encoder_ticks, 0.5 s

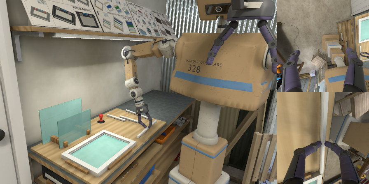R joints 40 82 -117 112 -18 -4 -6, 57 -372 57, -12 39 -91, -27 87 41, 7, tips 0 -11 145, 0 12 146. L joints 156 4 -145 82 -60 70 -117, 394 210 564, 0 0 -100, 0 -100 0, 126, tips 0 75 146, 0 -74 147. Torso joints 681. Base. Camera 879 355 607, -68 -68 -28, -72 70 4
2504,2985,720,3328,1848,2003,1985,7,0,-11,145,0,12,146,3819,2099,395,2981,1367,2847,713,126,0,75,146,0,-74,147,681,0,0,2048

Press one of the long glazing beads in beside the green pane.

2637,2888,845,3261,1636,2056,2122,0,0,2,139,0,-10,136,3820,2100,396,2982,1367,2846,713,126,0,75,146,0,-74,147,681,0,0,2048
